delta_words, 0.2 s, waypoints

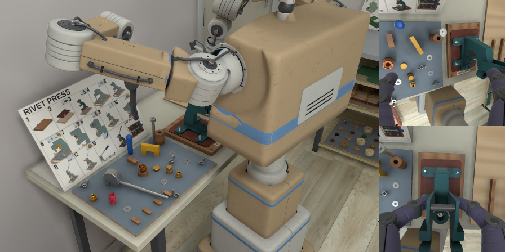R 44 626 1196, -22 96 18, 60 -1 80, 34, tips 0 -25 145, 0 26 147. L -130 607 1052, 25 91 34, 55 -42 72, 126, tips 0 75 146, 0 -74 147. Base. Camera 853, 0 56 83, 100 0 0

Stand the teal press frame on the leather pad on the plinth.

R down 1 tipaway 0 open 8t500494500i500506500 L left 1t500500500i500500500 B500500500
